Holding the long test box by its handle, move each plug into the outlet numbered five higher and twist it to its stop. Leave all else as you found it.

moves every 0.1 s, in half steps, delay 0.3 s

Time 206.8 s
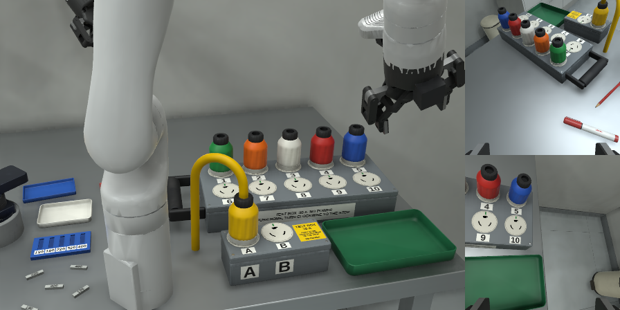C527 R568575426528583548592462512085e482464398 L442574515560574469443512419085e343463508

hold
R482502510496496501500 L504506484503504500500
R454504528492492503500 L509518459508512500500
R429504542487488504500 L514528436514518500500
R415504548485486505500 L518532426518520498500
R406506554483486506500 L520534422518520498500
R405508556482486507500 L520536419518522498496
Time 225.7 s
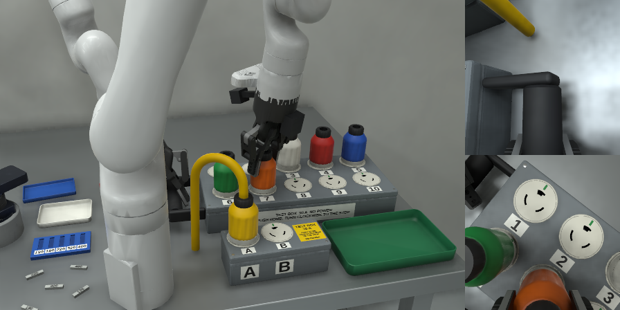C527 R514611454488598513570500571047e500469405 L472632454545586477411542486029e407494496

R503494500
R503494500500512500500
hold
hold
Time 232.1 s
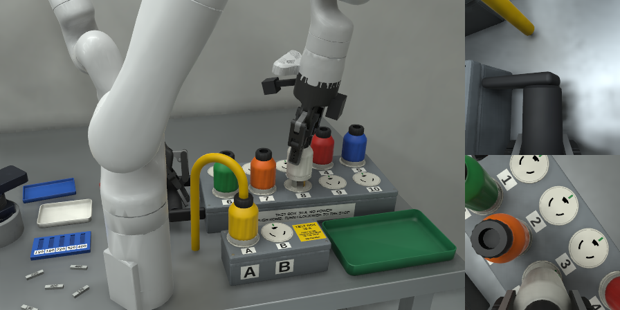C527 R531607457485599507544500590047e511473403 L472633454545586477411542486029e408494496

hold
R500512500
R499524499
R497528497
R496524496499500501500
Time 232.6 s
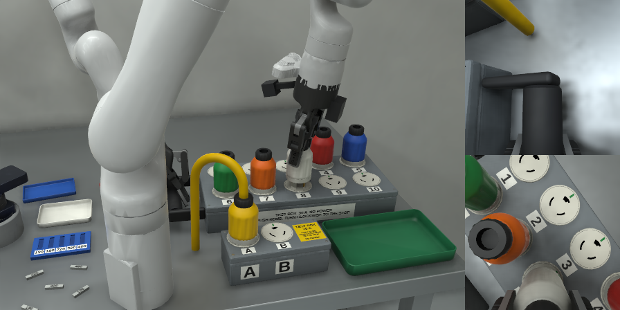C527 R531607456485599507544500590047e512474403 L472633454545586477411542486029e408494496

R496528496
R494520494500502503500
R494518494500514503500
R496516496499528501500
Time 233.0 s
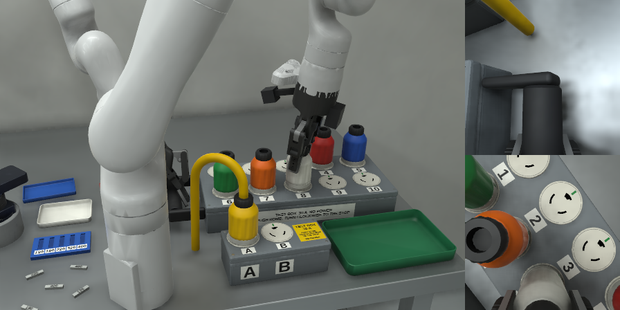C527 R531611457486599507544500590047e514475404 L472633454545586477411542486029e408494496

R497512497499536501500
R499508499499538501500
R499506499500538500500
R499504499500538500500
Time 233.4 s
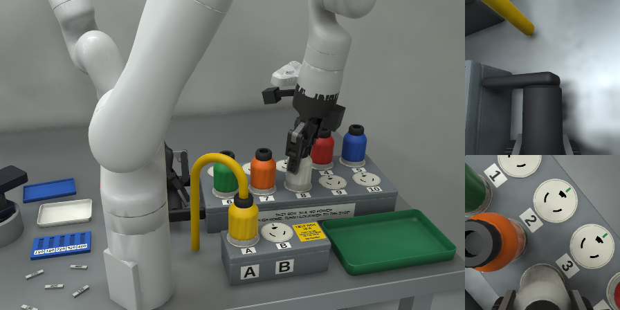C527 R531611457486599509552500585047e513475405 L472633454545586477411542486029e408494496

R500502500500534500500
R500500500500530500500
R503498500
R503494500
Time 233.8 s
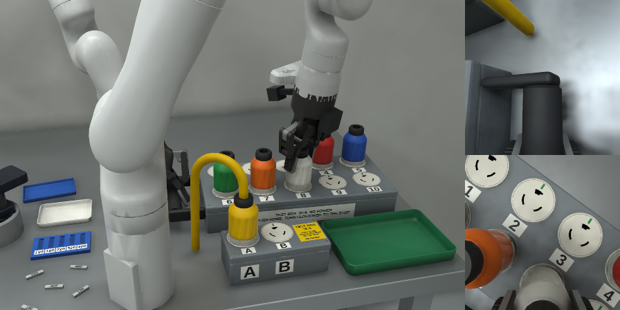C527 R531611457489599512572500569047e510473405 L472633454545587477411542486029e408494496

R503494500501512499500
hold
hold
R501496501500502500517
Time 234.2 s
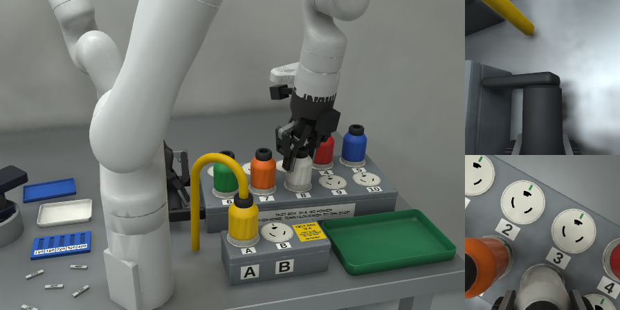C527 R531611457490599513578500562047e509472406 L472633454545587477411542486029e408494496

R500498500
R500496500
R500490500
R500470500500500500500 L494508503
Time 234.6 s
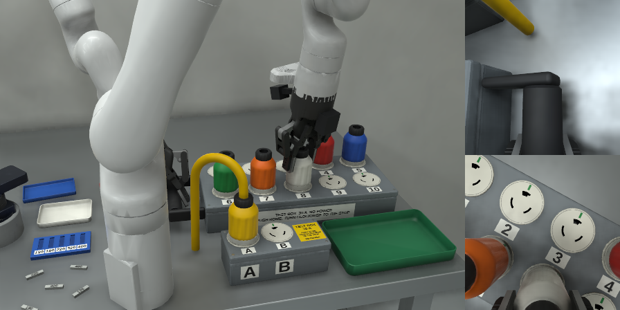C527 R531611457490599513579500561047e508472406 L472633454545587477411542486029e408494496

R504448507 L497504503
R519442529500498500500 L497502503501500501500
R531450552500496503500
R542474568500494503500
